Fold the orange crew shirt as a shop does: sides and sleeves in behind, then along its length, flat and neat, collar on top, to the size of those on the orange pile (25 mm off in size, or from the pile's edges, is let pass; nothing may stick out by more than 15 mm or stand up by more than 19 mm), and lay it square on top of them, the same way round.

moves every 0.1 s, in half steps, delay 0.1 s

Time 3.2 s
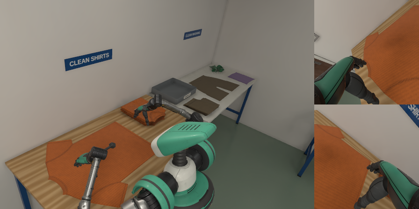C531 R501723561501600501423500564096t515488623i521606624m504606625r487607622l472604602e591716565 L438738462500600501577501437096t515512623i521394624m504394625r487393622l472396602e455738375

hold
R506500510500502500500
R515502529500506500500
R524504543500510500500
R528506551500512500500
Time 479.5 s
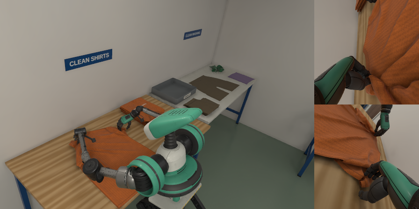C531 R468790619485598516412495452044t515517625i521576626m504577625r487577622l473579609e569747590 L394784566458590507484500401000t515461625i522449626m504450627r488453622l473451610e444741463

R500500500t500505500i500493500m500495500r500495500l500496500
Rt500505500i500493500m500495500r500495500l500496500
Rt500505500i500493500m500495500r500495500l500496500
Rt500505500i500493500m500495500r500495500l500495500
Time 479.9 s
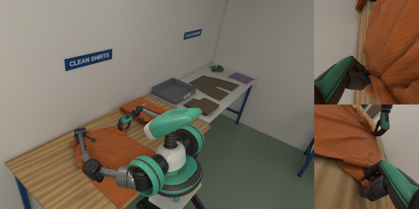C531 R468790619485598516412495452030t515524625i521567626m504570626r487570622l473573609e569747590 L394784566458590507484500401000t515461625i522449626m504450627r488453622l473451610e444741463

Rt500506500i500493500m500495500r500495500l500495500
Rt500506500i500493500m500494500r500495500l500495500
Rt500505500i500493500m500494500r500495500l500495500
Rt500506500i500492500m500494500r500495500l500495500
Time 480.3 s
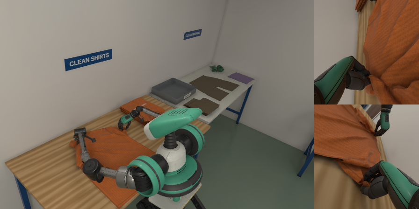C531 R468790619485598516412495452016t515530625i521559626m504563626r487564622l472567609e569747590 L394784566458590507484500401000t515461625i522449626m504450627r488453622l473451610e444741463

Rt500506500i500492499m500494500r500494500l500495500
Rt500506500i500492498m500494500r500494500l500495500
Rt500507499m500494499r500494500l500494500
Rt500508499m500494499r500494500l500494500
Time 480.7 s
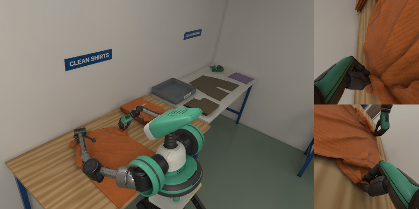C531 R468790619485598516412495452004t515535625i521552626m504556626r487557622l472561609e569747590 L394784566458590507484500401000t515461625i522449626m504450627r488453622l473451610e444741463

Rt500505499i500497499m500494500r500494500l500494500
Rm500495500r500494500l500494500
Rt500507498i499496499m500499499l500494500
Rt501519494i498490496m500497497
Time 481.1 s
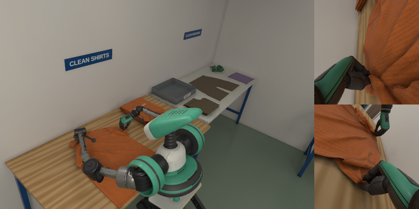C531 R468790619485598516412495452001t515535626i522552626m504550626r487550622l472553610e569747590 L394784566458590507484500401000t515461625i522449626m504450627r488453622l473451610e444741463

Rt503530488i498483493m501494496
Rt505537482i498480491m501491495
hold
hold
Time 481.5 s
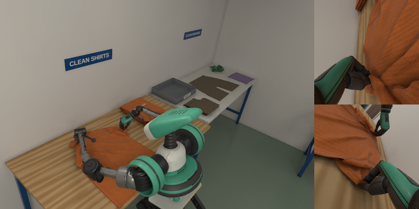C531 R468790619485598516412495452000t513537625i518551626m504551625r487547622l472549610e569747590 L394784566458590507484500401000t515461625i522449626m504450627r488453622l473451610e444741463

R500500500t505536483
R500502500
hold
R500502500
hold
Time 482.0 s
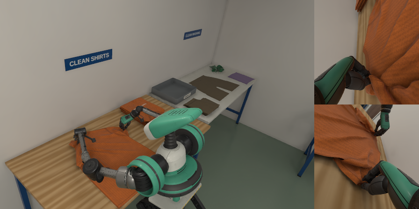C531 R468790619485598516412495452000t515538625i521551626m504550625r487547622l472549610e569747590 L394784566458590507484500401000t515461625i522449626m504450627r488453622l473451610e444741463

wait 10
R503496505
R506490510500502500500
R507486514
R509486515500502500500
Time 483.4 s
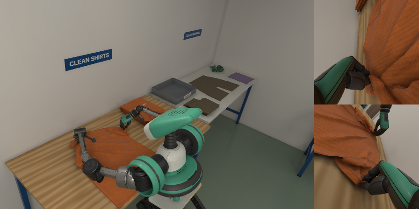C531 R468789620486598516412495453000t515538625i521551626m504550625r487547622l472549610e569746590 L394784566458590507484500401000t515461625i522449626m504450627r488453622l473451610e444741463

R510488517500502500500
R511492521
R512496524500502500500e503488503
R514498524500504500500
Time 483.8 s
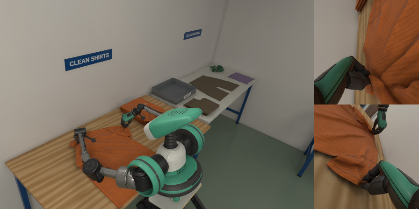C531 R470787624486598516412495454000t515538625i521551626m504550625r487547622l472549610e569745590 L394784566458590507484500401000t515461625i522449626m504450627r488453622l473451610e444741463

R516498527
R516500527500504500500
R514500526
R514500524500504500500
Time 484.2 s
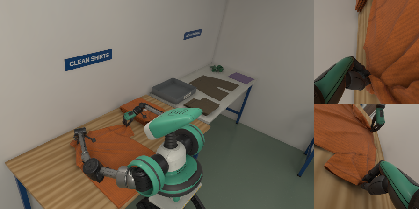C531 R473787629486598516410495456000t515538625i521551626m504550625r487547622l472549610e570744591 L394784566458590507484500401000t515461625i522449626m504450627r488453622l473451610e444741464

R513498522
R511498520
R510498517500502500500
R509500515
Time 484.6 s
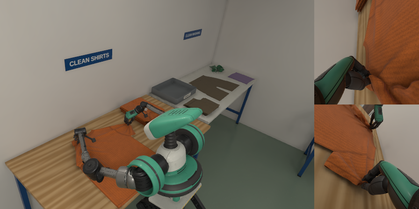C531 R475787634486598516410495457000t515538625i521551626m504550625r487547622l472549610e570743591 L394784566458590507484500401000t515461625i522449626m504450627r488453622l473451610e444741464

R506498510
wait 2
R500500500
hold
Lt504466484r500499500l500499500
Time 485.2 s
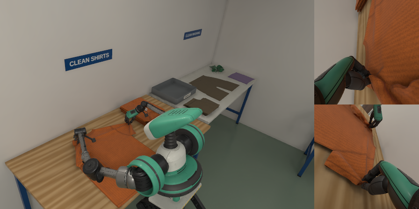C531 R476787635487598516409495458000t515538625i521551626m504550625r487547622l472549610e570743591 L394784566458590507484500401000t515461625i522449626m504450627r488453622l473451610e444741464

Lt502479491i498508497m500502497r499492501l498492501
L499498502t500504498i499489501m499486500r498476503l497479502
L498498501t500522500i500475500m500472501r499470500l499473500
L498494501t500527500i500474498m500478499r501478499l502478499
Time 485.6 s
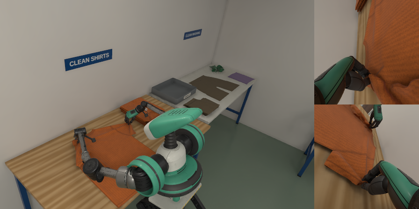C531 R476787635487598516409495458000t515538625i521551626m504550625r487547622l472549610e570743591 L394784567458590507484500401003t515461624i521443627m504442626r486438624l470437611e444741464

L498488501i500483498m501488498r501491498l502488498
L498480501t500508499m500495498r501496499l501494499
L500472500501500498500i500499500
L503466497
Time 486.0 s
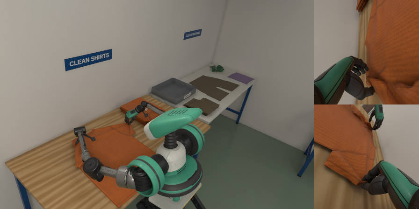C531 R476787635487598516409495458000t515538625i521551626m504550625r487547622l472549610e570743591 L393781567458591507484500401048t515485624i521422625m504423625r488422622l472419609e444740464

L504464493501502498500
L506466491499504498500
L509472488499504498500
L514478485499504496500e489490480
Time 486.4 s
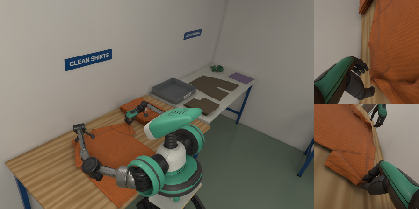C531 R476787635487598516409495458000t515538625i521551626m504550625r487547622l472549610e570743591 L394774566460591507482500402049t515486624i521421625m504421625r488421621l472419609e443738463

L519484476498506493500
L526486470498508493500
L532490463496510491500
L536492458496512491500
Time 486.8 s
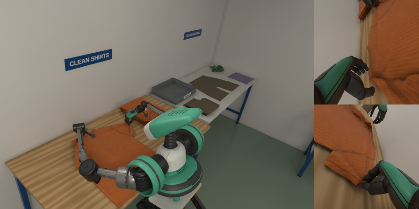C531 R476787635487598516409495458000t515538625i521551626m504550625r487547622l472549610e570743591 L399771561463593508478500402049t515486624i521421625m504421625r488421621l472419609e441737458

L536492458494512490500
L535496460494512490500
L534502465495510488500
L531508469494510490500
